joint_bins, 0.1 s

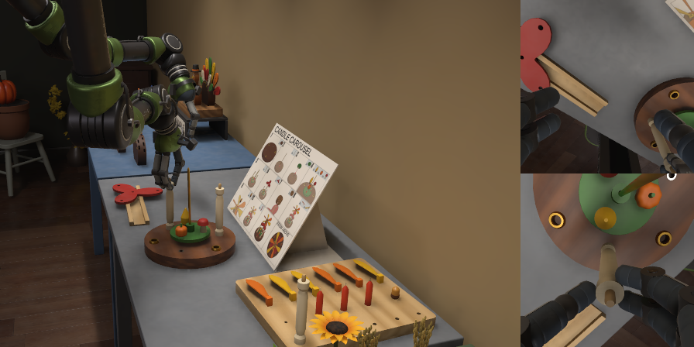R joints -35 8 82 -16 -54 -155, 504 48 163, 0 -1 -100, -96 -27 1, 15, tips 0 -17 143, 12 15 145, -12 15 145. L joints 4 39 48 42 -95 92, 664 191 249, -13 -3 -99, 5 -100 3, 75, tips 0 47 145, 12 -46 147, -12 -45 147. Torso joints 826. Base. Camera -458 -1070 685, 72 61 -32, 65 -76 3

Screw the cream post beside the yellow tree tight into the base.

124 131 125 106 117 166 0 128 132 126 128 125 126 128 125 126 128 128 128 128 128 128 153 128 128 128 128 128 128 128 128 128 128 128 128 128
